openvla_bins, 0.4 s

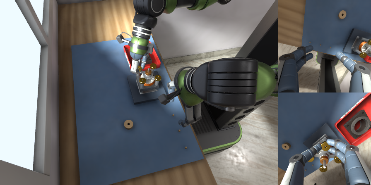R -3 -94 672, -4 52 85, 35 -79 50, 11, tips 0 -14 143, 12 14 145, -12 15 145. L 115 48 512, -4 54 84, -41 -78 48, 59, tips 0 38 145, 12 -38 147, -12 -38 147. Base. Camera 637, 4 -54 -84

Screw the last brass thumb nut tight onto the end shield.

128 128 128 124 149 161 0 128 128 128 128 128 128 128 128 128 128 128 128 128 128 128 121 128 128 128 128 128 128 128 128 128 128 128 128
